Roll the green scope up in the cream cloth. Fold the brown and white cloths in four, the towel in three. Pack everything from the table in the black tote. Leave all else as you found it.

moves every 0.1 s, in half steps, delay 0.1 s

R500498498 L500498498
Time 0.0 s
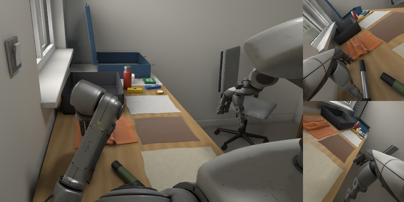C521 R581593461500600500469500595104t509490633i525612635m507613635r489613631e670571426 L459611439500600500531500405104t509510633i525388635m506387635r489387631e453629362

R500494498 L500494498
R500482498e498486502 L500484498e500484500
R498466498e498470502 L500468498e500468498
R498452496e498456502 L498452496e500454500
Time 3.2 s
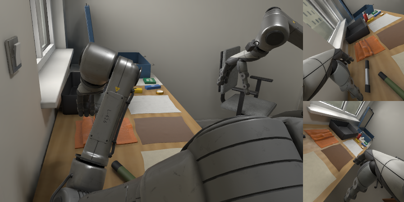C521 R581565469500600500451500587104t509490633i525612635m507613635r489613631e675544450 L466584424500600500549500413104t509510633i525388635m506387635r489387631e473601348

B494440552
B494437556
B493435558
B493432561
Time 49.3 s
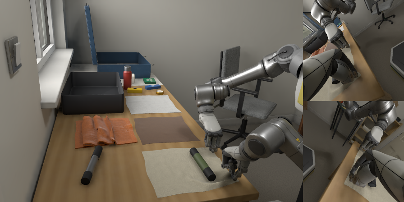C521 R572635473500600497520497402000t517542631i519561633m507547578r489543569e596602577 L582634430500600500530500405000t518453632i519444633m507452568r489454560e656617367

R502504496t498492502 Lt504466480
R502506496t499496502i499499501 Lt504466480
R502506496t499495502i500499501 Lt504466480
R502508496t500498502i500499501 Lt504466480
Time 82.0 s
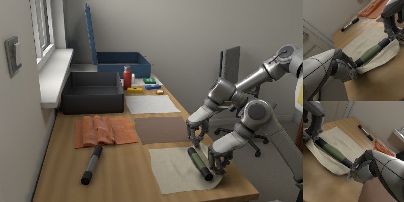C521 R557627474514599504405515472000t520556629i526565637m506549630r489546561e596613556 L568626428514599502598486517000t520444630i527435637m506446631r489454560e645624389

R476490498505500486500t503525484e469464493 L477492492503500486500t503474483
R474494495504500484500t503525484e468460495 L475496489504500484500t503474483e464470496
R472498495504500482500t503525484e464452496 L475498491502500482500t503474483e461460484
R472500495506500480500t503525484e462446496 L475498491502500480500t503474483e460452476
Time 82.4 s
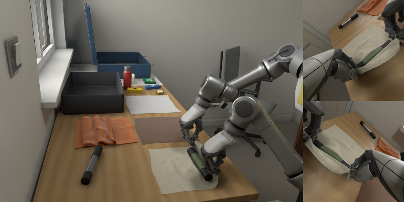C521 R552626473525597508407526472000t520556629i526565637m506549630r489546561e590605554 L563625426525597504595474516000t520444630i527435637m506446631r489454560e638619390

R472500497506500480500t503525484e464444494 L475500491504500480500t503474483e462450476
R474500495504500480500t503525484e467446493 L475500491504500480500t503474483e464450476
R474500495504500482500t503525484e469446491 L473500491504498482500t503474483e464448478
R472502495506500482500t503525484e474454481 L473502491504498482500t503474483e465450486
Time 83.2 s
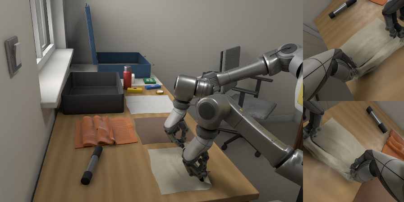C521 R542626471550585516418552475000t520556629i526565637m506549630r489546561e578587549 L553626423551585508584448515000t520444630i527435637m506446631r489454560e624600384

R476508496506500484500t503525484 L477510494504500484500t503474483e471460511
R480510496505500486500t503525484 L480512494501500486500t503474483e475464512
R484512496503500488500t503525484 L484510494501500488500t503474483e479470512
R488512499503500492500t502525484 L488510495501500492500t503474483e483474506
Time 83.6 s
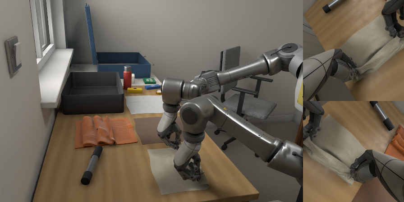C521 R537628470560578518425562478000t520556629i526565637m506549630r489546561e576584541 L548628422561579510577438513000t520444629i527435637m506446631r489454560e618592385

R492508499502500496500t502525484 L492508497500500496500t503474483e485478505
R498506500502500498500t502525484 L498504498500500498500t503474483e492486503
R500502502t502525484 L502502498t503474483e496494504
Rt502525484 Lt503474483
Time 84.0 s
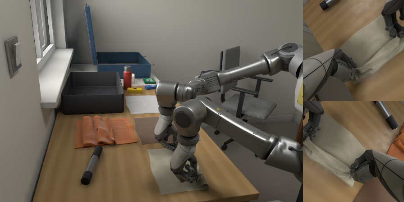C521 R535630469562576519427565479000t520556629i526565637m506549630r489546561e575583537 L547629422564576511575435513000t520444629i527435637m506446631r489454560e615587386

Rt502525484 Lt503474483
Rt502525484 Lt503474483i494525489
R502498502500500502500t502521488i495475490m499493497r500500501 L502500498500500502500t502479487i494524490m500511495r500500501
R502496502498500504500t499507497i497483494m500500501r500498505 L502498498497500506500t500493496i497517494m500504499r500502505e501494492
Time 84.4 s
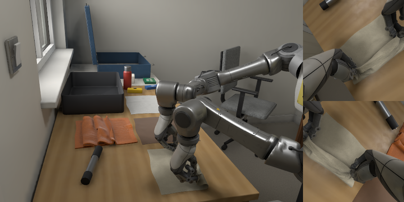C521 R535630469562576519427565478000t520556629i526565637m506549630r489546561e575583537 L547629422564576511575435513000t520444630i524434637m506446631r489454560e615587386

R500494502497500508500t497488504i500494497m500511504r500498508 L500496500497500508500t497512503i501506497m502493503r500500507e501490488
R500494500497500510500t496482505i501497498m500514505r500500507 L500496500497500510500t497518505i500502498m502489504r500502509
R498494500497500512500t496479506i499495498m501516507r500499506 L498496500499500512500t496520506i499503499m502487505r500502507
R496496498495500512500t495474507m502519508 L496496500499500514500t495525507i499504499m503485506
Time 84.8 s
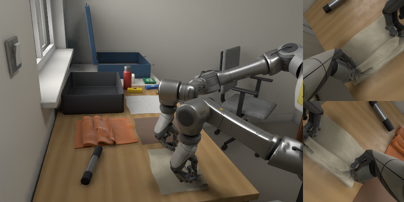C521 R535629469558580518424561477000t520556628i527567637m506549629r489545569e576583539 L546629422559580510579440514000t520445629i527433636m505447631r489456569e616587383

R494496499495500514500t494469508i499495498m502524509 L494498497499500514500t494531507i499503498m503481506
R494498499497500514500t494465508i499496498m502528509 L494500497497500512500t494536507i499502498m504478507
R492500499497500514500t493461507i499496497m502531509 L492500497497500512500t493539507i499502498m504476507
R492502497497500512500t492456507m503535509 L490500497499500514500t493542507m505474508
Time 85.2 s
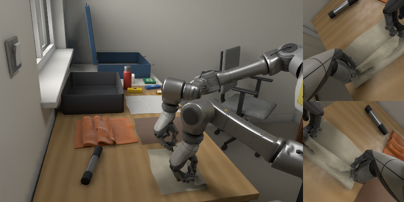C521 R533629469550585515418552475000t520555628i526567636m506551629r489543571e576584542 L544629421552585508584447515012t516462634i526435635m507434635r489457572e618588381

R490502497497500512500t491452507i498496498m503537510 L490502497499500514500t500502500i500497501m499499500
R490500497497500514500t491450508i498497499m504541511 L490502497499500514500t502488499i500496501m497507498
R488500497497500514500t499495500i500504501m500503500 L488502497497500514500i500494501m497506497
R488500497495500514500t503515499i501508501m498488497 L488502499497500514500t501494499
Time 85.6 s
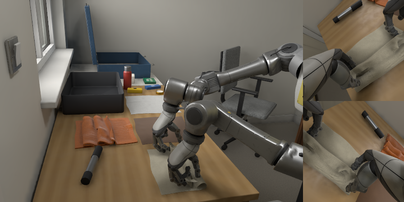C521 R530630468542590513414544474051t512509635i525564634m509588639r489543571e577586544 L541629420543590507589456515028t514474635i525432635m507428636r489457572e619589380

R488500497495500514500t503518499i501507501m498486497 L488502497499500512500
R488500499497500514500t502511499m499492498 L488500497499500512500
R486500499497502512500m500496499 L488498497499500514500
R486498497497500512500 L486498497497500514500
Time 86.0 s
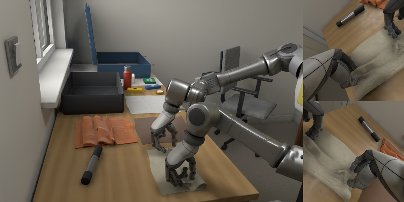C521 R526630467534594510410535473028t515528634i526571635m507573636r489543571e577587545 L538630420535593506592464516026t515471634i525429635m507428635r489457572e620591379

R486498497497500514500 L486498495497500514500
R484498496497500514500 L486498497499500514500
R486500499495500512500 L486498497499500512500
R488498497495500512500 L488500497499500510500
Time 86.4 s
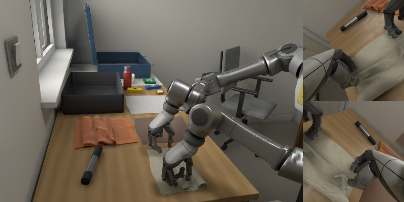C521 R522630466526596508408527473026t515529634i526571635m507572635r489543571e578588546 L534630419526596504595474516026t515471634i525429635m507428635r489457572e622592378

R490498497497500510500 L490498497499500510500
R494498497499500506500 L494498499499500508500
R498498500500500504500
R500498500 L500498500
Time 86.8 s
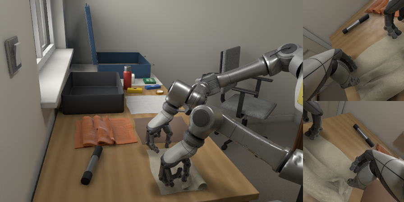C521 R520630466520598506406521472026t515529634i526571635m507572635r489543571e578589547 L531630418521598503596479517026t515471634i525429635m507428635r489457572e622592378

hold
hold
R502494500 L502496500
R502476500 L504482500
R504456504 L506464503
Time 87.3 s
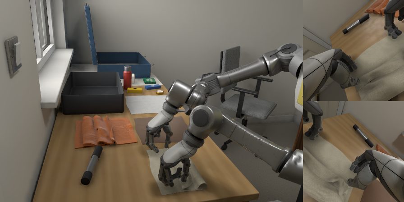C521 R520630466520598506406520472026t515529634i526571635m507572635r489543571e579589547 L531630418521598503596479517026t515471634i525429635m507428635r489457572e622592378

R509438513498496502500e490472517 L512446503500500502500
R516432526498490504500e492470535 L520438504500500504500
R526440539495480510500 L533436507497498510500
R535458548495474514500 L547440511496498518500
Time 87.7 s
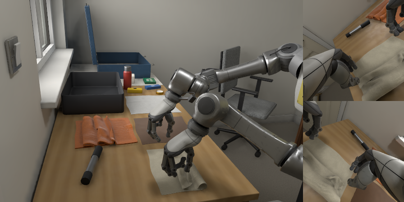C521 R522618469517598505407518467026t515529634i526571635m507572635r489543571e577584551 L534619419518598503597482517026t515471634i525429635m507428635r489457572e622590376

R539474552493470513500 L559450514496496522500
R539482550493470513500 L563460512496496524500
R536490544493472511500 L557472512496496524500
R528494537495476510500 L547482509496496520500e526516481
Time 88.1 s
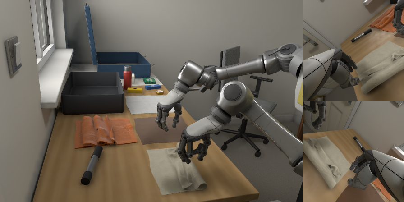C521 R529613479505600503415506448026t515529634i526571635m507572635r489543571e582584568 L545610421501600500598499520026t515471634i525429635m507428635r489457572e628593370

R521496528495482508500 L536490506497498514500
R516498520497488506500 L526492505499498510500
R511500511498494502500 L516496502
hold
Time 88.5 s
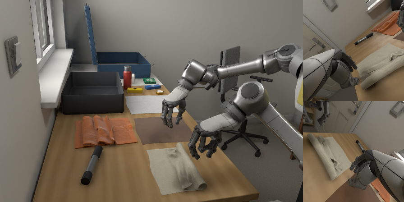C521 R532612485500600500421500438026t515529634i526571635m507572635r489543571e587585579 L551607423491600498597509522026t515471634i525429635m507428635r489457572e632596367

hold
hold
Li500499500
Lt501491500i501486501m500495502r500500501
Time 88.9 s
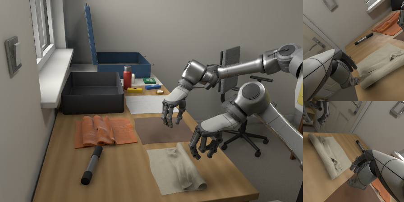C521 R532612485500600500421500438026t515529634i526571635m507572635r489543571e587585580 L551608422491600498597509522026t515471634i525429635m507428635r489457572e633596367

Lt506465494i503458497m501476505r500501517
L502498500t511443481i503434481m500442499r497472551
Lt513440469i502439472m498420477r493417549
Lt509461475i500463475m497438471r493396515
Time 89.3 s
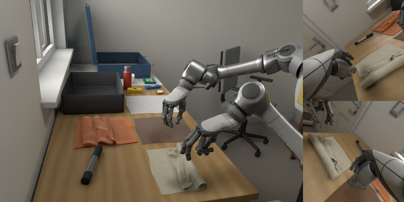C521 R532612485500600500421500438026t515529634i526571635m507572635r489543571e587585579 L551608422492600498597509522033t523426624i529371626m507383639r487444614e633596367

Lt504483487r496424484
Li500494494m500490490r499469482
Lt501496495r500490491
R502498500500498500500 L500500500500500502500r499494494
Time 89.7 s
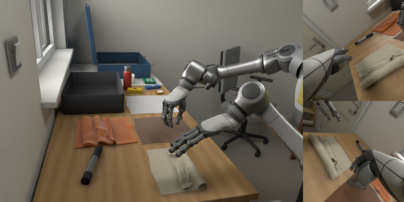C521 R532612485500600500421500438026t515529634i526571635m507572635r489543571e587585579 L551607422491600498597509522042t529399605i529345605m505335611r481349611e633596367

R500500502500496502500 L495506506497500506500
R495500506500494502500 L489512511497502512500
R493504509498490502500 L482520516496502516500r500499499
R493504511498488502500 L478528518496500520500
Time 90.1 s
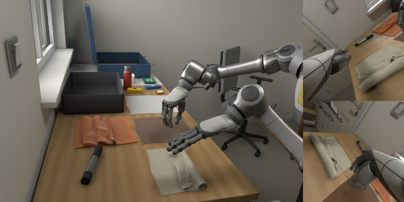C521 R532613485500600500424499436026t515529634i526571635m507572635r489543571e587585580 L549609424486599497597514521040t530396601i529345605m505334610r481344606e633597367

R491506511498486502500 L478534522496500522500
R491504511498484504500 L479536524496500524500
R491504511496484504500 L483538526496500524500
R491504513496486504500 L487542527496502522500
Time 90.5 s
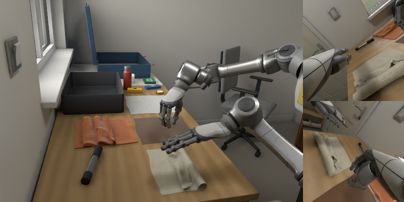C521 R529614488498600498431497428026t515529634i526571635m507572635r489543571e589584583 L543616428471596494593529520040t530396601i529345605m505334610r481343605e635603371

R491506513498486502500 L489542529496502522500e514530520
R491506511498486502500 L493542527496500522500e514530521
R491506511498484504500 L495542528496500520500e514532523
R491506511498484504500 L495544526496500518500e514532525
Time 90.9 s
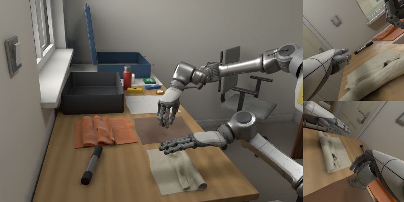C521 R527616490497600495439494421026t515529634i526571635m507572635r489543571e590583586 L540625434457590490588544518040t530396601i529345605m505334610r481343605e638609375

R493504511498486502500 L496538524496500516500e512526523
R493502507498490502500 L498534520499500512500e510520519
R495502506498492502500 L499524514499500510500
R498502504 L501518510
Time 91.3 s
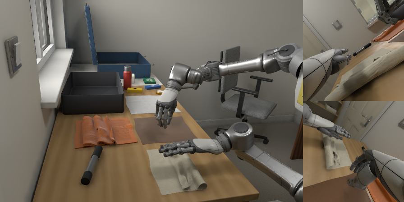C521 R525617492495600493447492416026t515529634i526571635m507572635r489543571e591582588 L538633439449585488583553517040t530396601i529345605m505334610r481343605e640615380

R500500502500496500500 L502508504500502504500
L502502500
hold
hold
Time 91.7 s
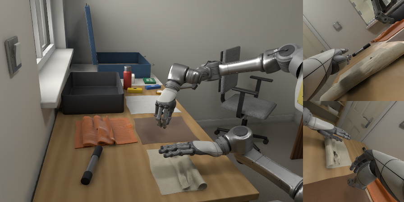C521 R524617493495600493449491415026t515529634i526571635m507572635r489543571e591581588 L538634440446584488582555516040t530396601i529345605m505334610r481343605e641617381

hold
hold
hold
R504496496 L500496496
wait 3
L502500500
L500504500500498502500
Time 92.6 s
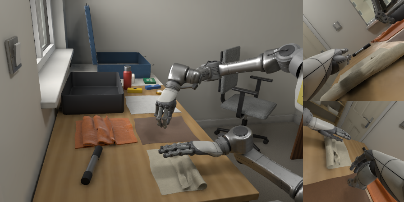C521 R525617492496600493449491415026t515529634i526571635m507572635r489543571e591581588 L538634440446584488582555516040t530396601i529345605m505334610r481343605e641616381

L498506498500498504500
L496506498
L496506498502500504500
L496506498
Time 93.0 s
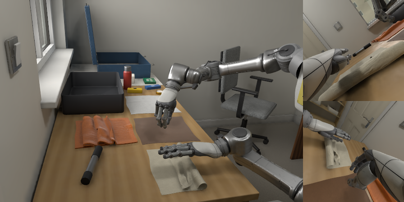C521 R525617492496600493449491415026t515529634i526571635m507572635r489543571e591581588 L537636440445583488581556517040t530396601i529345605m505334610r481343605e641617382

L498506498500500504500
L498506500
L498508500500500502500
L498508500
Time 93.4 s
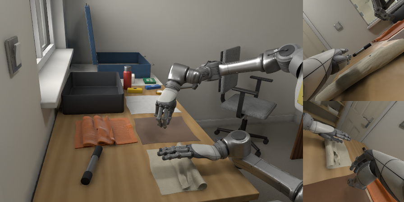C521 R525617492496600493449491415026t515529634i526571635m507572635r489543571e591581588 L536637439443582488580558517040t530396601i529345605m505334610r481343605e642618382

L500508498500500502500
L502508498
L502508498
L502512498
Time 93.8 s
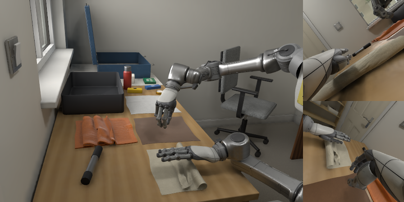C521 R525617492495600493449491415026t515529634i526571635m507572635r489543571e591581588 L536638439442581488579559517040t530396601i529345605m505334610r481343605e642618383

L502518496
L502524496
L503528494
L498504498500500498500
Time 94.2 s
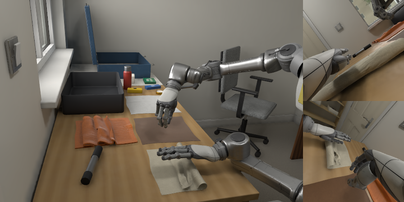C521 R525617493495600493449491415026t515529634i526571635m507572635r489543571e591581588 L535638440441580488578560517040t530396601i529345605m505334610r481343605e642618383

hold
R498500498
hold
hold
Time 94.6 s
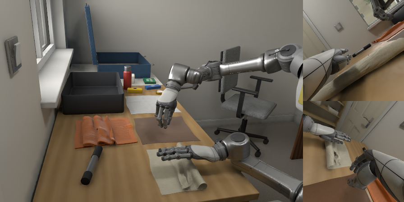C521 R525617492495600493449491415026t515529634i526571635m507572635r489543571e591582587 L535638440442580489578559517040t530396601i529345605m505334610r481343605e642619383

L502494500500500500500
L504486502
L504480502
L506482501
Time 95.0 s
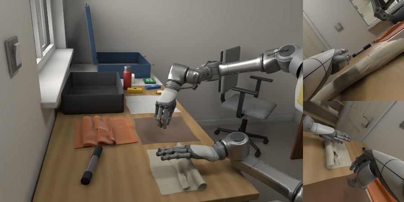C521 R524618492496600493449492415026t515529634i526571635m507572635r489543571e591582588 L535637440442581489579559517040t530396601i529345605m505334610r481343605e642619383

hold
hold
hold
hold
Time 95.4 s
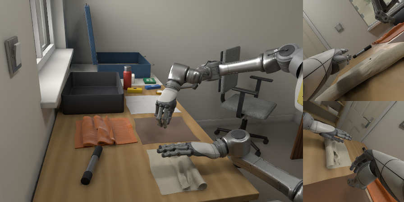C521 R525617493495600493449491415026t515529634i526571635m507572635r489543571e591581588 L535635440442580488579559517040t530396601i529345605m505334610r481343605e642618383

L504500498500500496500
L506502499501500492500
L506502499503500490500
L504504498503500488500
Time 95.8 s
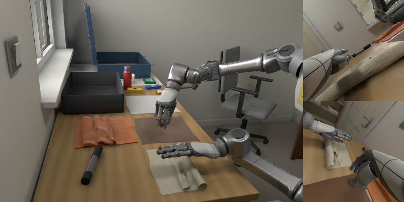C521 R525617492496600493449491415026t515529634i526571635m507572635r489543571e591581588 L536636440445583489581556518040t530396601i529345605m505334610r481343605e642618383

L506506497502500484500
L506506497502500484500
L508506497504500484500
L508506499504500484500
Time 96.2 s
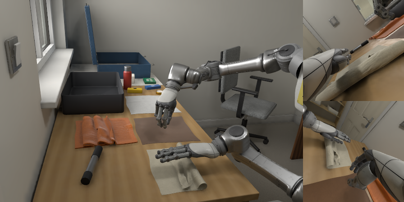C521 R525617492496600493449491415026t515529634i526571635m507572635r489543571e591581588 L537638440454588491586547518040t530396601i529345605m505334610r481343605e641617383

L506506499502500484500
L506504499501500488500
L506504499501500490500
L504502498501500494500
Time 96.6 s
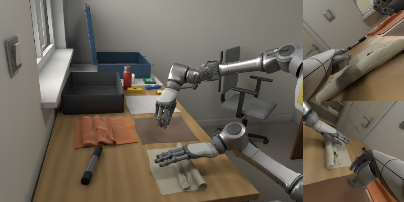C521 R525617492496600493449491415026t515529634i526571635m507572635r489543571e591581588 L539639440463592492590538519040t530396601i529345605m505334610r481343605e639616383

hold
L502498498
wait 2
Le485480486
Le469450469
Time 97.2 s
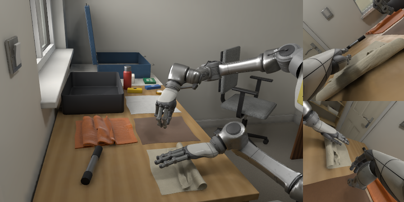C521 R525617492496600493449491415026t515529634i526571635m507572635r489543571e591581588 L539640440465593492591536519040t530396601i529345605m505334610r481343605e639616383

Le456428459
Le454420461
L502498498502500498500e455418467
Le456418476
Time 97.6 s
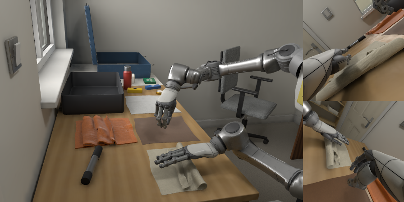C521 R525617492496600493449492415026t515529634i526571635m507572635r489543571e591581588 L539640440464593492591537519040t530396601i529345605m505334610r481343605e632604376

Le469444487
L502498498
hold
hold
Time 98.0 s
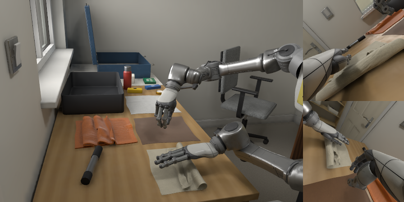C521 R525617492496600493449491415026t515529634i526571635m507572635r489543571e591582588 L539640440465593493591536520040t530396601i529345605m505334610r481343605e626592373

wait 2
L502500500
L502504498
L502506498
L502506498
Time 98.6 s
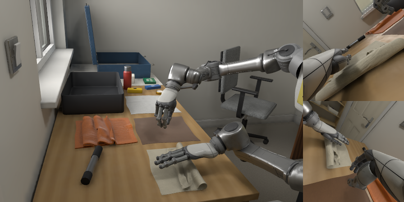C521 R525617492496600493449491415026t515529634i526571635m507572635r489543571e591581588 L539641440465593493591536519040t530396601i529345605m505334610r481343605e626593373

L502504500
L502504500
L502506500
L502506500
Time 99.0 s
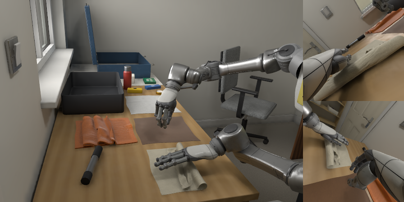C521 R525617492496600493449491415026t515529634i526571635m507572635r489543571e591581588 L539642440465593493591536519040t530396601i529345605m505334610r481343605e626593373

L502504498
L502504498
L502506498
L502506500t500499500
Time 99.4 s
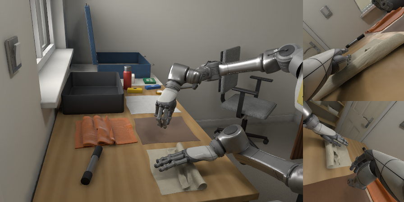C521 R525617492496600493449491415026t515529634i526571635m507572635r489543571e591581588 L539643440465593493591536519040t530396601i529345605m505334610r481343605e627594373

L502508500
L502508498
Lt500501501
hold
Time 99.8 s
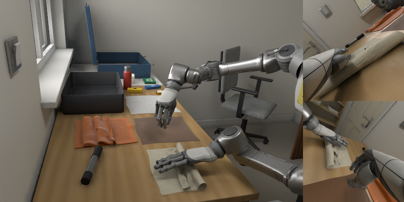C521 R525617492496600493449491415026t515529634i526571635m507572635r489543571e591581588 L539644440465593493591536520038t531394600i529345605m505334610r481343605e627595373

L502498500t499502503
hold
Lt499502503
Lt500501500
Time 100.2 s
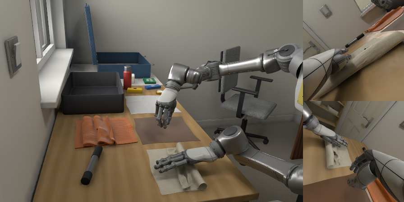C521 R525617492496600493449491415026t515529634i526571635m507572635r489543571e591582588 L539644440465594493591535520040t530396602i529345605m505334610r481343605e627595373

Lt500500499
hold
Lt500501502
hold
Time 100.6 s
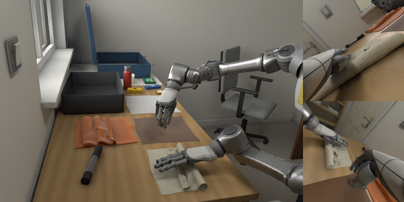C521 R525617493495600493449491415026t515529634i526571635m507572635r489543571e591581588 L539644440465593493591536520038t531394599i529345605m505334610r481343605e627595373

hold
Lt500501501
hold
L504500498
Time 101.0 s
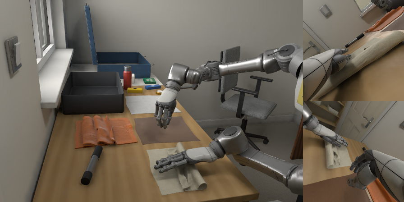C521 R525617492496600493449491415026t515529634i526571635m507572635r489543571e591581588 L539644440465593493591536520039t530395601i529345605m505334610r481343605e627595373

L506502499
L510500501
L512500501
L512502501
